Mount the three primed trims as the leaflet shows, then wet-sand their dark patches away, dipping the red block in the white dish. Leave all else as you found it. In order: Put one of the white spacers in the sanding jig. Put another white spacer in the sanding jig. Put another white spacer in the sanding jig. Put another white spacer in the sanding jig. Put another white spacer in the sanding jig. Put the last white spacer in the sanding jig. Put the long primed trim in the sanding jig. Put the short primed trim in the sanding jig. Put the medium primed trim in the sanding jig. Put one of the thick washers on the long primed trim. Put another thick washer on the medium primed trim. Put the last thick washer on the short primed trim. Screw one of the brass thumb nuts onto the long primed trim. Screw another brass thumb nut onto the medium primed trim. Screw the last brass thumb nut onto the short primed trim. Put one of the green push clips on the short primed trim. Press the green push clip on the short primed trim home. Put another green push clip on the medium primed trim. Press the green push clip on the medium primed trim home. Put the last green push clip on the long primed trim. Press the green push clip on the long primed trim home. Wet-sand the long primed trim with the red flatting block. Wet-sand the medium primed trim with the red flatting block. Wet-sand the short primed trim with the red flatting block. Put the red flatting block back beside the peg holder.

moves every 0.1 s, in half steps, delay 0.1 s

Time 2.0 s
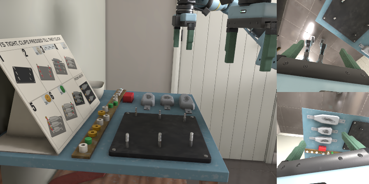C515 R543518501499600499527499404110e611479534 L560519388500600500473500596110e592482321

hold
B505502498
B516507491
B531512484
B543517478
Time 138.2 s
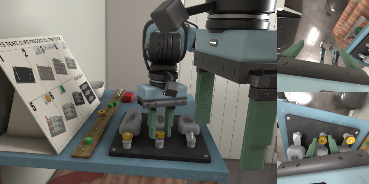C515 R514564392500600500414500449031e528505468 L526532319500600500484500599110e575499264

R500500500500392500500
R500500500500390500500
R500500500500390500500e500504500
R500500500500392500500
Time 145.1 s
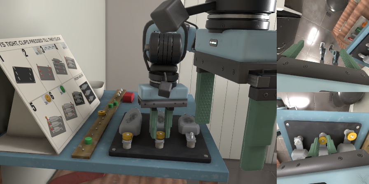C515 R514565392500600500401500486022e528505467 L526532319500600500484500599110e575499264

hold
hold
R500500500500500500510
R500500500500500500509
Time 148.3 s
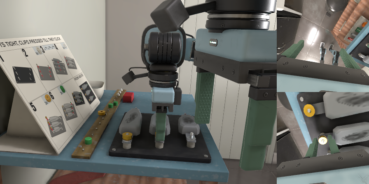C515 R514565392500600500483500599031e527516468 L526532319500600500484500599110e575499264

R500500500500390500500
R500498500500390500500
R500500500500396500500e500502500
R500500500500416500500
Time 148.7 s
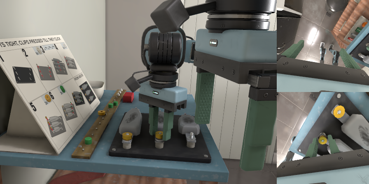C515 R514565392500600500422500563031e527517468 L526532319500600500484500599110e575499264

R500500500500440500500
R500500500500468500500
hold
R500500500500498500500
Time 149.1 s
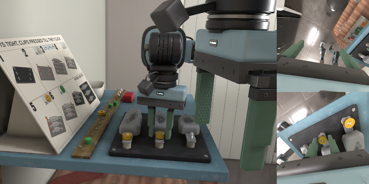C515 R514564392500600500404500529031e527518467 L526532319500600500484500599110e575499264

R500500500500500500469
hold
hold
hold
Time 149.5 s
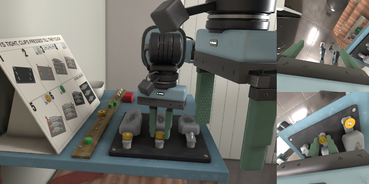C515 R514565392500600500404500529024e527518467 L526532319500600500484500599110e575499264

R500500500500506500500
R500500500500534500500
R500500500500564500500
R500500500500588500500e501490502
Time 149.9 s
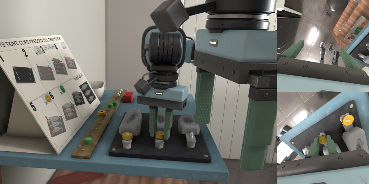C515 R514565392500600500415500552024e527518467 L526532319500600500484500599110e575499264

R500500500500602500500
R500500500500608500500
R500500500501610502500e500496500
R500500500501610502500
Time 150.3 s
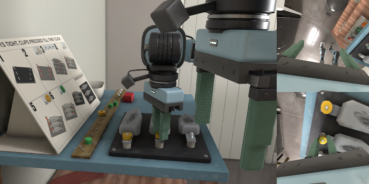C515 R514565392500600500468500595024e527517468 L526532319500600500484500599110e575499264

R500500500500610500500e501490502
R500500500500608500500
R498500501500608500500
R498500501500610500500e501490497
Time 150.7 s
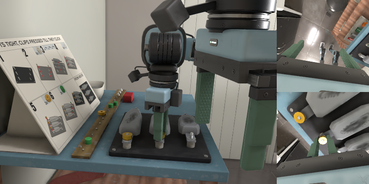C515 R514565392500600499557500582024e527515468 L526532319500600500484500599110e575499264

R498500501501610502500
R498500501501610502500
R498500501500610500500e501492497
R500500500500608500500
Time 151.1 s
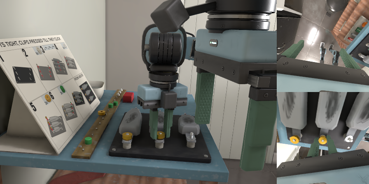C515 R514565392500600500599500514024e527513468 L526532319500600500484500599110e575499264

R498500501500608500500e502486499
R498500501500610500500
R498500501500610500500
R500500500500610500500e501492497
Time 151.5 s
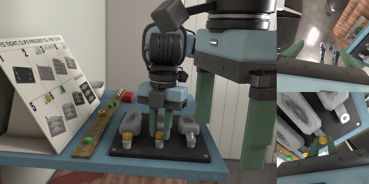C515 R514565392500600500583500445024e527512468 L526532319500600500484500599110e575499264

R500500500501610502500
R500500500500608500500e502486499
R500500500500608500500
R500500500500610500500
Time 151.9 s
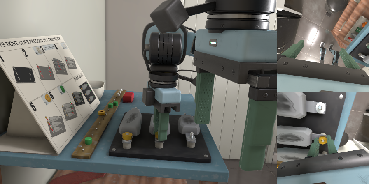C515 R514565392499600500505500400024e528509468 L526532319500600500484500599110e575499264

R500500500500610500500e502488499 Le502500499
R500500500500608500500
R500500500500608500500
R500500500500610500500e502486496
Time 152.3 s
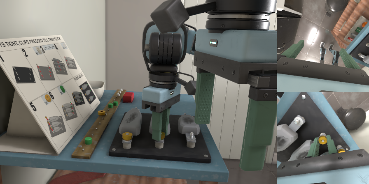C515 R514565392499600500438500422024e528507468 L526532319500600500484500599110e575499264

R500500500500606500500
R500500500500586500500
R500500500500560500500
R500500500500532500500
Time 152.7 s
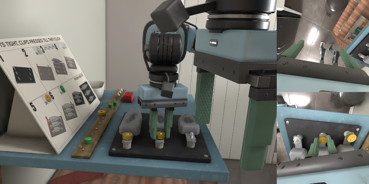C515 R514565392500600500402500481024e528505468 L526532319500600500484500599110e575499264

hold
hold
R500500500500500500510
R500500500500500500507
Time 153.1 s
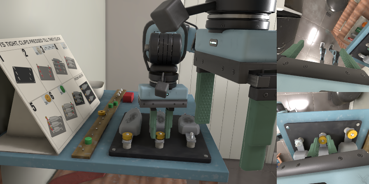C515 R514565392500600500401500490033e528505468 L526532319500600500484500599110e575499264

R500500500500494500500
R500500500500466500500e501496497
R500500500500436500500
R500500500500412500500
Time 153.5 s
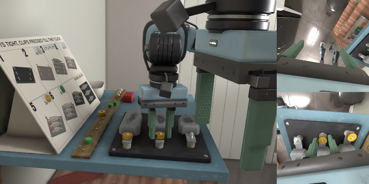C515 R514565392500600500406500465031e528505467 L526533319500600500484500599110e575499264

R498500501500398500500e497512499
R500500500500394500500
R500500500500394500500
R500502500502394499500e497508499
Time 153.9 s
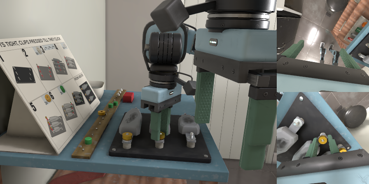C515 R514565392499600500458499409031e528508468 L526532319500600500484500599110e575499264

R500500500500394500500
R500500500500392500500
R500500500500392500500e499506503
R500500500500394500500
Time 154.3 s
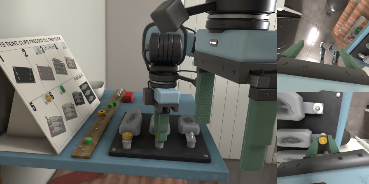C515 R514565392499600500528500404031e528510468 L526532319500600500484500599110e575499264

R500500500500394500500
R500502500500392500500
R500500500500394500500e499506498
R500500500500394500500
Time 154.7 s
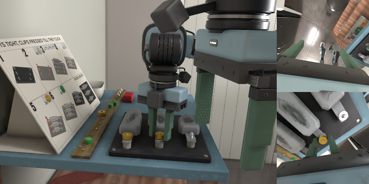C515 R514565392500600499589500454031e527512468 L526532319500600500484500599110e575499264

R500498500500392500500
R500500500500392500500e499506498
R500500500500394500500
R500500500500394500500
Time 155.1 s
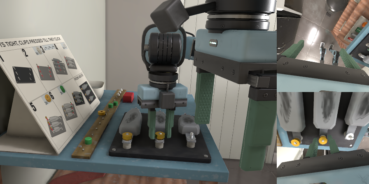C515 R514565392500600499594500533031e527514468 L526532319500600500484500599110e575499264

R500500500500394500500e499506498
R500500500500394500500
R500500500500392500500e500500500
R500500500500392500500
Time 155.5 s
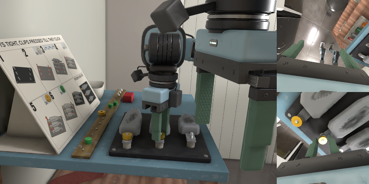C515 R514565392500600500532500595031e527515468 L526532319500600500484500599110e575499264

R500500500500394500500
R500502500500394500500
R500500500500394500500e500502500
R500500500500392500500
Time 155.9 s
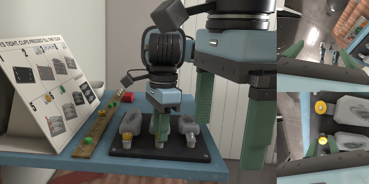C515 R514565392500600500454500589031e527517468 L526532319500600500484500599110e575499264

R500500500500396500500
R500502500500416500500
R500500500500440500500e500498500
R500500500500468500500
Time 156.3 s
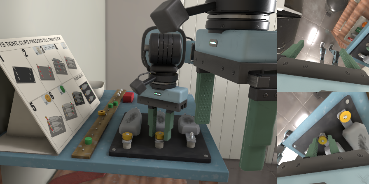C515 R514565392500600501410500543031e527518467 L526533319500600500484500599110e575499264

hold
R500500500
R500500500500500500469
hold
hold
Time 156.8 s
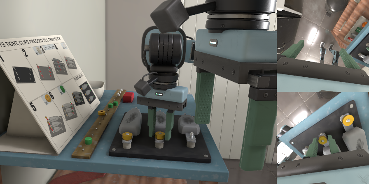C515 R514565392500600500408499539024e527518467 L526532319500600500484500599110e575499264

hold
hold
hold
R500500500500534500500
R500500500500570500500
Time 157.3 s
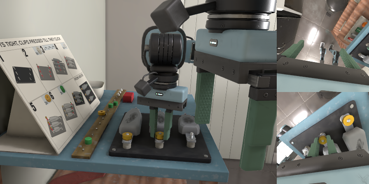C515 R514565392500600500412500548023e527518467 L526532319500600500484500599110e575499264

R500500500500590500500e501490502
R500500500500602500500
R500500500500608500500
R500500500500608500500
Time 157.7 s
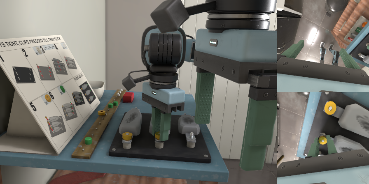C515 R514565392500600500459500591023e527516468 L526532319500600500484500599110e575499264

R500500500500608500500e501488502
R500500500501610502500
R500500500501610502500
R500500500500608500500
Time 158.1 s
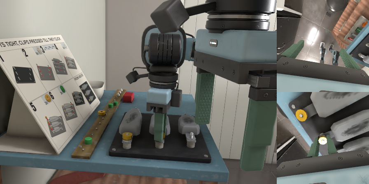C515 R514565392500600500548500588023e527515468 L526532319500600500484500599110e575499264

R500500500498608501500e501492502
R500500500500608500500
R500500500500608500500
R500500500500608500500e502488503
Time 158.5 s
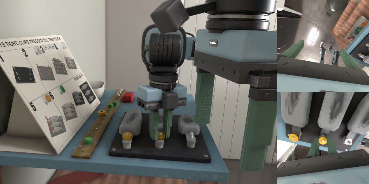C515 R514565392500600500597500525023e527514468 L526532319500600500484500599110e575499264

R500500500500610500500
R500500500500610500500
R500500500501608502500e501490497
R500500500501608502500
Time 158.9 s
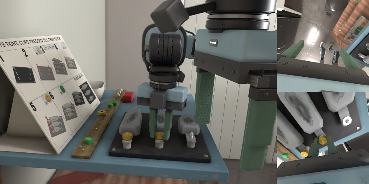C515 R514565392499600500584500445023e527512468 L526533319500600500484500599110e575499264

R500500500500608500500
R500500500500608500500e502486499
R500500500500608500500
R500500500500610500500
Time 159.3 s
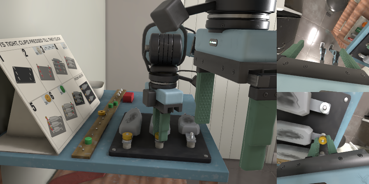C515 R514565392499600500518500402023e528510468 L526532319500600500484500599110e575499264

R500500500500610500500e500490500
R500500500500612500500
R500500500500612500500
R498500501501608502500e503486501
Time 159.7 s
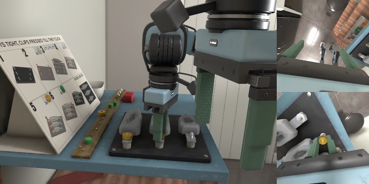C515 R514565392500600500449500414024e528508468 L526532319500600500484500599110e575499264

R498500501501588502500
R500500500500562500500
R500500500500534500500
R500500500500514500500
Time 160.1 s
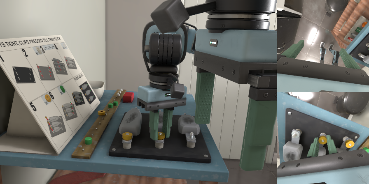C515 R514565392500600501410500456024e528506467 L526532319500600500484500599110e575499264

hold
hold
R500500500500500500510
hold
hold
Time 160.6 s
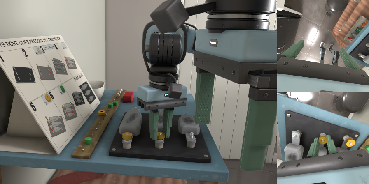C515 R514565392500600501410500457029e528506467 L526532319500600500484500599110e575499264

hold
R500496500
R497478502500498500500
R494462509500494500500
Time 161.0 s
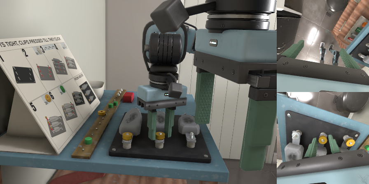C515 R514564392500600501410500457034e528506467 L526532319500600500484500599110e575499264

R479466529500482500500e510486525
R460480549500470500500e512494540
R454492557500464500500
R457496554500464500500
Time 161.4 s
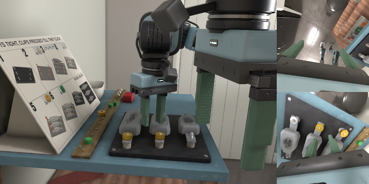C515 R508558399499600500418500443034e530504472 L526532319500600500484500599110e575499264

R462500550500464500500
R462500547500464500500
R462500547500464500500
R464500546500464500500
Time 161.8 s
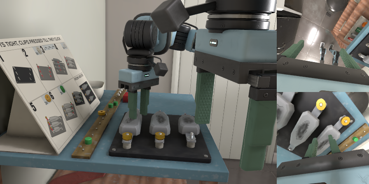C515 R499558410499600500437499423034e532506480 L526532319500600500484500599110e575499264

R465500545500464500500
R464500544500464500500
R464500544501464502500e510498518
R467500544501464502500
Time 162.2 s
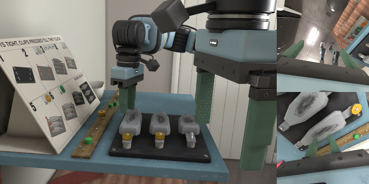C515 R491558422499600500463499407034e534508486 L526532319500600500484500599110e575499264

R465500545500464500500
R464502546502464499500
R463500545502464499500
R464500546500464500500
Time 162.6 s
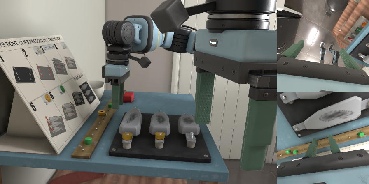C515 R484558430500600500486500401034e535509488 L526532319500600500484500599110e575499264

R462500550498464501500
R460502551501464502500
R457506554501464502500
R458514552500466500500
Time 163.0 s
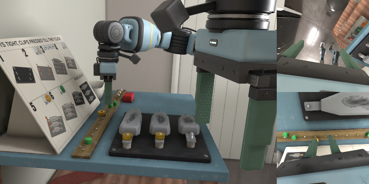C515 R475558441499600500514500401034e536511489 L526532319500600500484500599110e575499264

R470524537500476500500e500504500
R483528518501488502500e500504500
R493516507501496502500
hold
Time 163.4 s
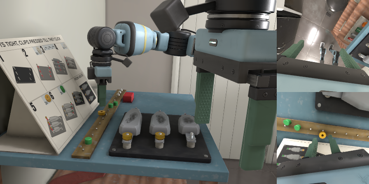C515 R469563448499600500529500404034e535513489 L526532319500600500484500599110e575499264

R500502500
hold
R500504500
R502518499
R502534499
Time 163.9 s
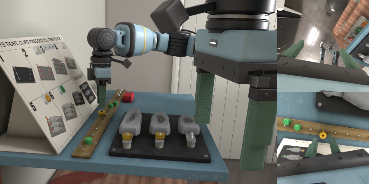C515 R469564448499600499529500404034e535514489 L526532319500600500484500599110e575499264

R500536500
R500528500
R500516500
R500506500500500500466
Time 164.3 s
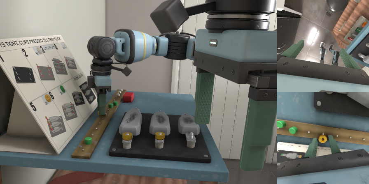C515 R469571448499600500528500404034e535517490 L526532319500600500484500599110e575499264

hold
hold
hold
R500496500
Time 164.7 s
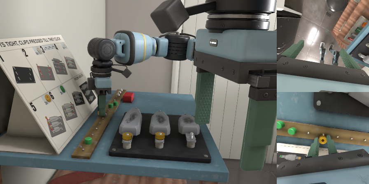C515 R469571448499600500528500404023e535517490 L526532319500600500484500599110e575499264

R500478500500498500500
R503454498500490500500
R518438483500452500500
R536436468500414500500e507468507
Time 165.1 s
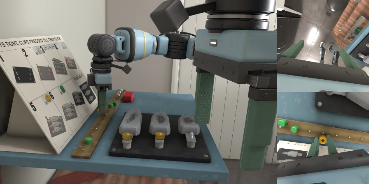C515 R470564448499600499536500407023e536514490 L526532319500600500484500599110e575499264

R551456458502396499500
R560480452502394499500
R560496450501394497500
R558498451499392498500e501498504
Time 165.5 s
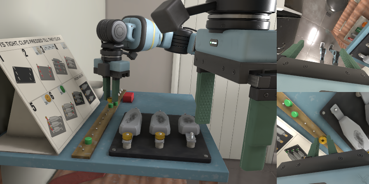C515 R482557438499600500591501459023e537512492 L526532319500600500484500599110e575499264

R557500452499392498500e501496502
R555500453499394498500e498498497
R553500454500394500500
R552498455500392500500
